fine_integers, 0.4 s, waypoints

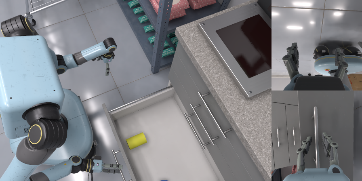R 294 -400 195, 85 -43 -30, -34 0 -94, 34. L 431 241 111, -31 0 -95, 0 -100 0, 104. Camera 334 -520 1443, 16 36 -92, 92 -40 0
29364,-40024,19534,-12740,17634,-14106,3382,43147,24098,11124,-31010,1,4977,10400

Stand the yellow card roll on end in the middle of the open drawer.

26446,-39629,25191,-11492,18266,-15580,3381,43138,24118,11128,-31009,2,4974,10400
